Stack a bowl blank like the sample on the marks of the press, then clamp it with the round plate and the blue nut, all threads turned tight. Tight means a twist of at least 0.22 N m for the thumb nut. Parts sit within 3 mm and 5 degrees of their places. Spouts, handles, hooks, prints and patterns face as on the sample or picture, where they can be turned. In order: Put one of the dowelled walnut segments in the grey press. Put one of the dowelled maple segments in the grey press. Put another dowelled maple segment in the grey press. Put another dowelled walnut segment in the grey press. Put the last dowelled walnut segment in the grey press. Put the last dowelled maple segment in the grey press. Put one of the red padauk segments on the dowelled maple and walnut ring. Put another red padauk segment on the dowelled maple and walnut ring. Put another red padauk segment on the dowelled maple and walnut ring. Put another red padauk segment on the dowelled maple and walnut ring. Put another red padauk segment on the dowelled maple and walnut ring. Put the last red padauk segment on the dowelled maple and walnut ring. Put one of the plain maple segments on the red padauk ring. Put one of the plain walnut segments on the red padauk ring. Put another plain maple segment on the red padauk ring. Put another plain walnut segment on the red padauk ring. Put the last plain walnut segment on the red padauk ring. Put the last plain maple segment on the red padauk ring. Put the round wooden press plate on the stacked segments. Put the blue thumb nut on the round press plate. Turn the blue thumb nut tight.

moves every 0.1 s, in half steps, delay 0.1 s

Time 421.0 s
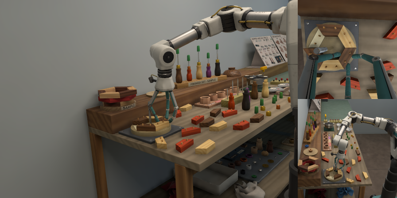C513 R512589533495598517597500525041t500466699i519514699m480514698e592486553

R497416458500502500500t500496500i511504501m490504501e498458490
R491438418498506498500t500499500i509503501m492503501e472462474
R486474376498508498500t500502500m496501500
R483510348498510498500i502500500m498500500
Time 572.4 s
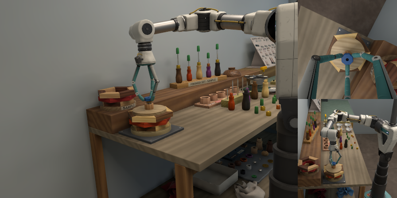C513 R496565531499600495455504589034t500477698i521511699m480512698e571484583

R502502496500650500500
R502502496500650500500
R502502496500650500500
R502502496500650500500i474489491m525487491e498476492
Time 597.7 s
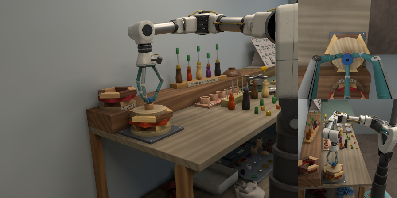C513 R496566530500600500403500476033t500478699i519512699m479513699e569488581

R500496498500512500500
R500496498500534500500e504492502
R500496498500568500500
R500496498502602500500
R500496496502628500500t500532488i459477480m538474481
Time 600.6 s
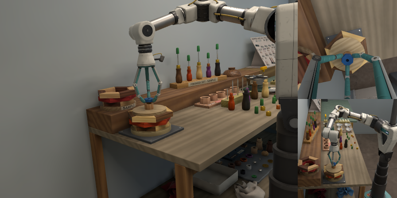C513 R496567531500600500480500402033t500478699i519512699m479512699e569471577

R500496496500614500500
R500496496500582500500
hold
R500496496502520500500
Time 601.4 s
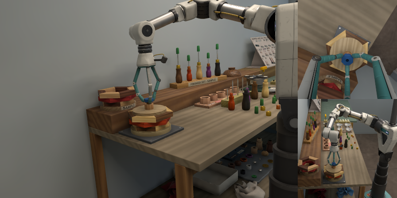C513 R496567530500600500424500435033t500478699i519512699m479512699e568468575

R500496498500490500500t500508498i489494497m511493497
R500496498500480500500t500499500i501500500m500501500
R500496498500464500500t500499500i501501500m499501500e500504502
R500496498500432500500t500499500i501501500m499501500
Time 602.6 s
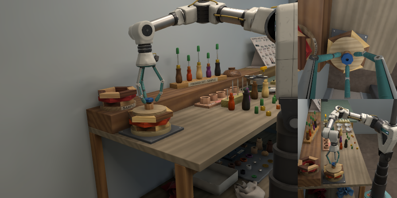C513 R496566530500600500566500425050t500469699i527516700m473516699e569475578

R502498498500360500500
R502498498500362500500
R500498496500360500500e502514506
R500498496500360500500
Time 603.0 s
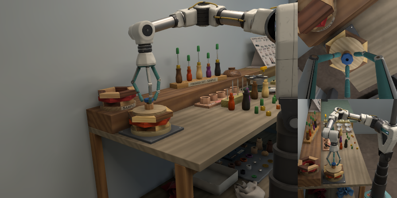C513 R496566531500600500600500494050t500469699i527516700m473516699e569478579

R502498496500360500500
R502498496500360500500
R502498496500362500500
R502498498500362500500
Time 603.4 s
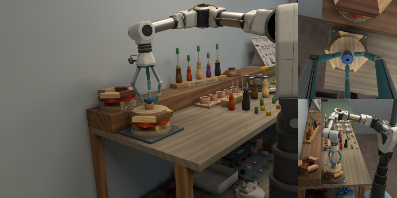C513 R496566530500600500581500558050t500469699i527516700m473516699e569481580

R502498498500364502500
R502498498500380500500e504510506
R500498498500404500500
R500496498500440500500
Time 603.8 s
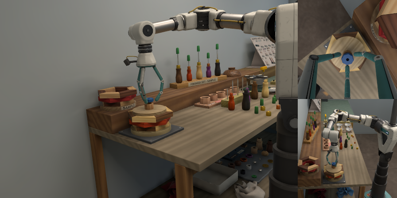C513 R496567531500600500525500597050t500469699i527516700m473516699e569483580

R500496496500468500500
hold
hold
hold
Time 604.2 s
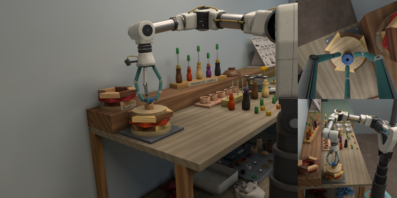C513 R496566530500600500511500599050t500469699i527516700m473516699e569483580

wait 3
R500500498
hold
hold
Rt500504500i495497500m504498500
hold
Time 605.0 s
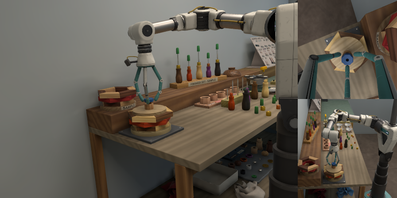C513 R496567531500600500511500599045t500471699i525514700m475515699e569483580

Rt500504500i495497500m504498500
Rt500504500i495497500m504498500
Rt500504500i495497500m504498500
Rt500504500i499500499m500500501
Rt500506499i491495497m508495498
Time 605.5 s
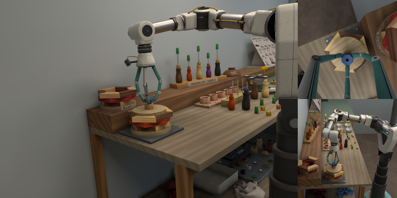C513 R496567531500600500511500599035t500477699i520512699m479512699e569483580

Rt500518494i475486490m524486491
Rt500529489i462478482m538478482
Rt500531487i459476479m541477480
R502496498500514500500t500523492i468481486m532482486
R502496498500536500500t500520493i471483488m529484488
R502496498500564500500i470483488
R502496498500592500500i469484488
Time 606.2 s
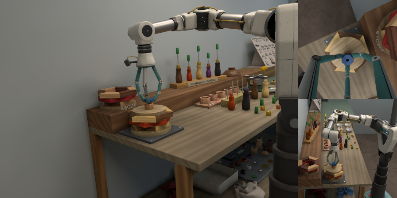C513 R496567531500600500522500598034t500477698i521511699m480512699e569483580

R502496498500610500500
R502496498500620500500e504486500
R502496498500624500500
R502496498502626500500
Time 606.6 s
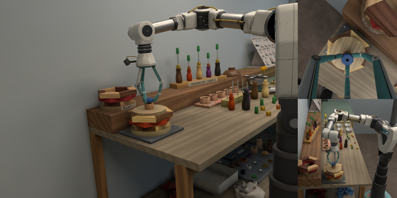C513 R496567531500600500573500568034t500477698i520511699m479512699e569481580

R502496496502626500500
R502496496502626500500
R502496496500626502500
R502496498500626502500e504482498
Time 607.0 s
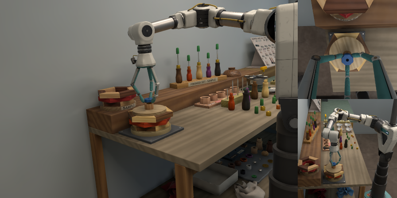C513 R496567531500600500600500504034t500477698i520511699m479512699e569479579

R502496498500614502500
R502496496500596500500i469485488m529484488
R502496496500578500500t500522493i467485487m531483487
R502496498500568500500t500526491i462483484m534480485
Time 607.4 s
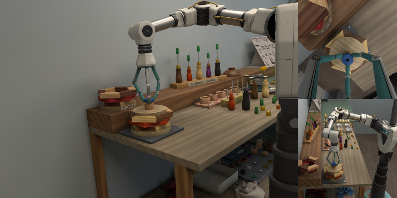C513 R496567531500600500581500442034t500477698i521510699m480513699e569476579

R502496498500564500500t500529489i458481481m537477482
R502496498500562500500t500530489i456480480m538476481
R502496496500562500500i456481480
R502496496500562500500
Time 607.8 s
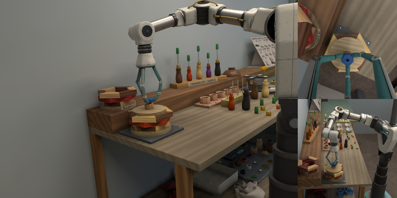C513 R496567531500600500560500420033t500478698i521510699m481513699e569475578

R502496496500556500500
R502496496500544500500
R502496496500532500500i455483480m537474481
R502496496502526500500
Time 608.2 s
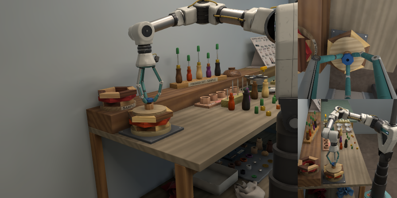C513 R496567531500600500534499406033t500478698i521510699m481514699e569475578

R502496496502522502500
R502496496502522502500
R502496496500522502500i454484480m536473481
R502496496500522500500
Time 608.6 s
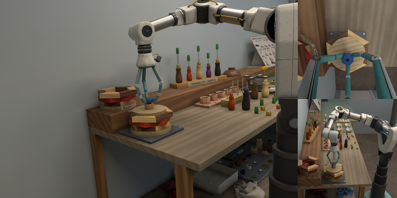C513 R496567531500600500521500402033t500478698i521510699m481513699e569474578

R502496496500522500500
R502496496500522500500i454485480
R502496496500522500500e502490498
R502496496500522500500
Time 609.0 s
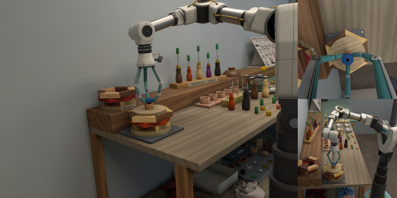C513 R496567531500600500511500401033t500478698i521510699m481513699e569474578

R502496496502522500500i453486480m536472481
R502496496502524500500
R502496496500524500500
R502498496500498500500i453487480
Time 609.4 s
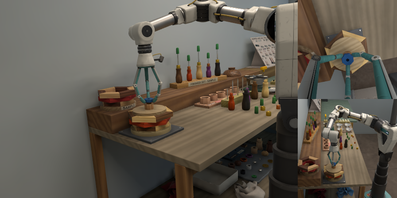C513 R496567531500600500500500400033t500478698i521510699m481513699e569472577

hold
Ri452488480m535471481
hold
hold
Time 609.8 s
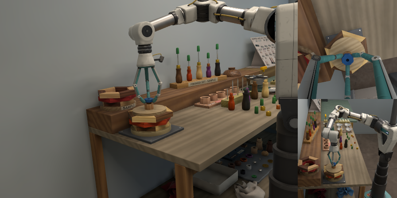C513 R496567531500600500503500400033t500478698i520511699m480512699e569472577

R500496496t501524492i464485485m530477485
Rt500509498i485496496m512491496
R500494498t500499500i500501500m499500500
R502492498t500499500i500501500m499501500
R502492498t500499500i501501500m498500500
R502490496t500499500i501501500m498500500
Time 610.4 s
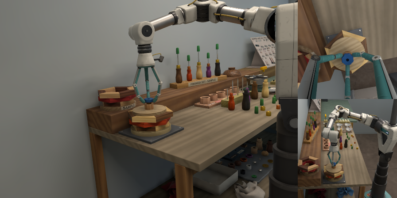C513 R496566531500600500502500400038t500475698i523512699m478514699e569472577

R502476496t500495500i504503500m496502500
R504458496t500487500i509506500m491505500
R516432488t500490501
R536414477
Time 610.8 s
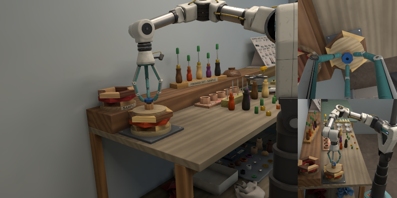C513 R496561530500600500502500400058t500464699i531517700m470518699e570470577

R563406459
R589408444
R601418438e550446511
R597428440
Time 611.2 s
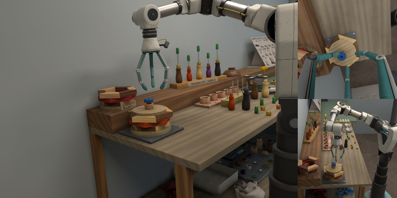C513 R506548524500600500502500400061t500463699i532518699m468518699e577461578

R581442449
R561456461t500499500
R538472475
R520484488
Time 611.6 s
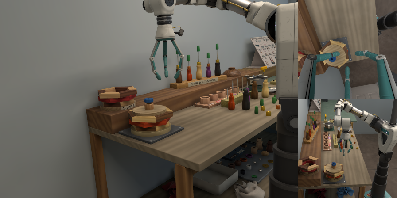C513 R519539517500600500502500400061t500463699i532518699m468518699e582455579

R508494494
hold
hold
hold
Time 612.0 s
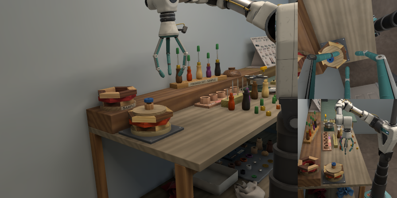C513 R520538516500600500502500400061t500462699i532518699m468518699e582455579

hold
hold
hold
hold
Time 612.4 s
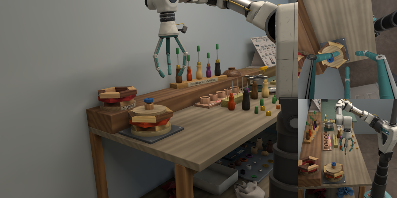C513 R520538516500600500502500400061t500462699i532518699m468518699e582455579

hold
hold
hold
hold
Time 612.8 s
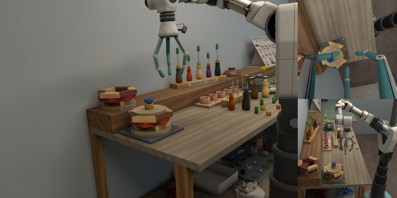C513 R520538516500600500502500400061t500462699i532518699m468518699e582455579

done
